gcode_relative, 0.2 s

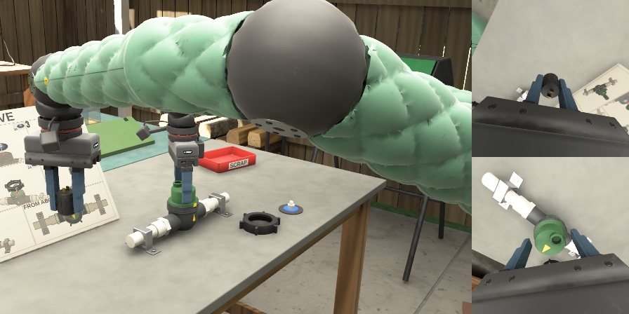R 778 299 91, 0 0 -100, 81 -59 0, 78. L 749 615 167, 0 0 -100, 85 52 0, 30. Camera 37 1082 511, 58 -76 -30, -79 -61 3

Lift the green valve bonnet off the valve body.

T1 G91 G1 X-0.2 Y-0.7 Z0.1 A0.0 B0.0 C0.0 S40.0
T2 G91 G1 X0.0 Y0.1 Z0.0 A0.0 B0.0 C0.0 S16.1
